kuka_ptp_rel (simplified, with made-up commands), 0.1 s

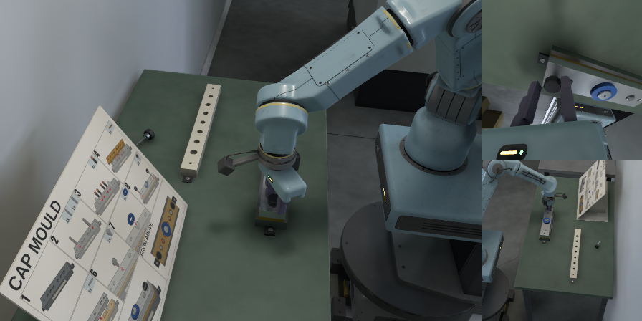R joints -62 36 -33 100 8 59 151, 456 325 70, 0 0 -100, 53 -85 0, 34. Torso joints 295. Camera 469 983 724, 6 -75 -66, -99 -12 5

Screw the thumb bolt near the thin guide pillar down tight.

PTP_REL {A1 0.01, A2 -0.03, A3 0.04, A4 0.02, A5 -0.03, A6 -0.03, A7 0.05}
GRIP(36.1)
